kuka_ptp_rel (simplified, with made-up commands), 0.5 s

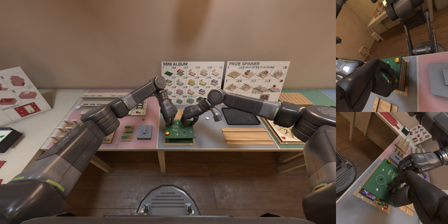R joints 79 44 -94 92 109 -51 -53, 456 -118 75, 1 0 -100, 0 100 0, 7, tips 16 36 124, 23 57 125, 6 59 125, -10 40 66, -22 39 59. L joints 70 6 -69 51 98 -99 -102, 474 5 77, 0 -1 -100, 82 57 -1, 10, tips 15 -34 123, 24 -60 125, 5 -59 124, -10 -43 56, -22 -42 51. Torso joints 314. Base. Head 0 47. Camera 86 -2 603, 66 0 -75, 0 -100 0

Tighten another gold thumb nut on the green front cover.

R: PTP_REL {A1 -0.14, A2 -0.12, A3 0.00, A4 -0.28, A5 0.08, A6 0.00, A7 -0.21}
R: GRIP(10.1)
R: SET_thumb({thumb_x -0.9, thumb_y -0.9, thumb_z 0.8})
R: SET_index({index_x -0.3, index_y 1.2, index_z 0.3})
L: PTP_REL {A1 -4.33, A2 9.25, A3 2.13, A4 15.59, A5 -1.69, A6 15.23, A7 26.43}
L: GRIP(20.8)
L: SET_thumb({thumb_x -0.4, thumb_y 12.9, thumb_z 2.7})
L: SET_index({index_x 0.8, index_y -8.6, index_z 1.6})
L: SET_middle({middle_x -0.2, middle_y -9.6, middle_z 1.9})
L: SET_ring({ring_x 0.3, ring_y 1.6, ring_z 1.6})
